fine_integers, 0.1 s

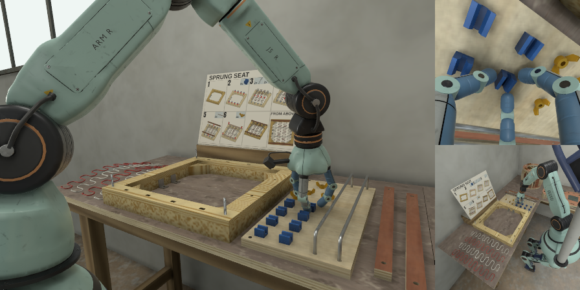R 430 -287 20, 18 0 -98, 98 0 18, 31, tips 0 -24 147, 20 12 147, -20 12 147. Base. Camera -200 -458 283, 81 56 -18, 56 -83 -4
43046,-28681,2032,21322,21230,1986,3097,0,-2360,14669,2033,1160,14673,-2037,1161,14675,0,0,0

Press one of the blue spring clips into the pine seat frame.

43041,-28699,2075,21308,21218,1989,3145,0,-2368,14718,2063,1179,14685,-2065,1178,14686,-16,9,-1
